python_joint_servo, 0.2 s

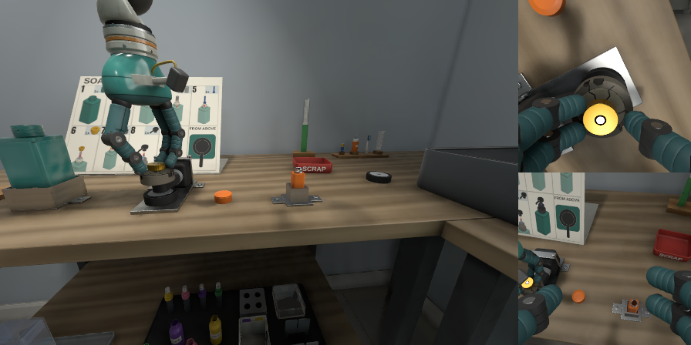R joints 115 28 -38 127 61 -107 157, 407 100 298, 58 49 -65, 65 -76 0, 62, tips 0 -40 145, 12 39 146, -12 39 146. L joints -33 118 60 126 103 -75 52, 380 316 80, 2 1 -100, -100 0 -2, 28, tips 0 23 146, 12 -22 147, -12 -22 147. Torso joints 379. Base. Head 24 17. Camera 180 38 148, 88 39 -29, 40 -91 0
right.servo_j([2.001, 0.496, -0.661, 2.211, 1.063, -1.869, 2.736])
right.gripper.move(0.062)
right.move_thumb(0.000, -0.040, 0.145)
right.move_index(0.012, 0.039, 0.146)
right.move_middle(-0.012, 0.039, 0.146)
left.servo_j([-0.573, 2.058, 1.051, 2.199, 1.804, -1.315, 0.899])
left.gripper.move(0.028)
left.move_thumb(0.000, 0.023, 0.146)
left.move_index(0.012, -0.022, 0.147)
left.move_middle(-0.012, -0.022, 0.147)
torso.move(0.379)
base.move(0.000, 0.000, 0.000)
head.move(0.415, 0.290)

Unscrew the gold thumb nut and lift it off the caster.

right.servo_j([2.006, 0.495, -0.658, 2.209, 1.065, -1.871, 2.736])
right.move_index(0.012, 0.038, 0.147)
right.move_middle(-0.012, 0.038, 0.147)
left.servo_j([-0.634, 2.052, 1.120, 2.193, 1.801, -1.330, 0.429])
left.move_thumb(0.000, 0.022, 0.145)
left.move_index(0.012, -0.021, 0.147)
torso.move(0.377)
